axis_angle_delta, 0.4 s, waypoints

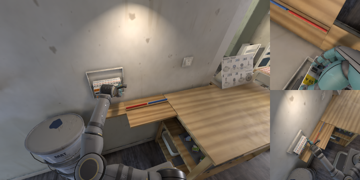R 627 54 1070, 92 -38 -5, -6 -2 -100, 40, tips 14 13 105, 17 66 106, 3 66 105. Base. Head -17 38. Camera 23 134 1526, 75 -23 -62, -29 -96 0

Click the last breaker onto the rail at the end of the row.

position: -0.3 0.1 -0.1; rotation: 0.88 0.21 -0.43 0.5; gripper: 4.4; thumb: 0.0 -0.2 0.0; index: 0.0 0.2 0.0; middle: 0.0 0.2 0.0
base: 0.0 0.0 0.0
head: 0.2 0.0
